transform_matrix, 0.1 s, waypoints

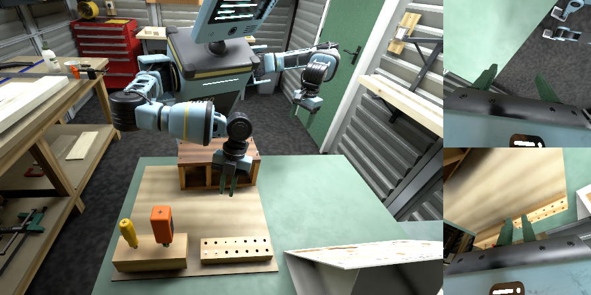R 587 -192 952, 22 -23 -95, 68 73 -2, 19. L 417 261 997, 0 0 -100, -100 -5 0, 80. Base. Camera 941 -423 1461, -68 39 -63, 47 88 4
right matrix: -0.698 0.682 0.219 0.587 0.641 0.731 -0.234 -0.192 -0.320 -0.023 -0.947 0.952; gripper: 0.019
left matrix: 0.046 -0.999 -0.002 0.417 -0.999 -0.046 0.003 0.261 -0.003 0.002 -1.000 0.997; gripper: 0.080
base: 0.000 0.000 0.000

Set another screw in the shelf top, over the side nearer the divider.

right matrix: -0.590 0.771 0.238 0.656 0.711 0.636 -0.299 -0.273 -0.382 -0.008 -0.924 0.910
left matrix: 0.047 -0.999 -0.003 0.418 -0.999 -0.047 0.008 0.261 -0.008 0.002 -1.000 0.997
base: 0.000 0.000 0.001
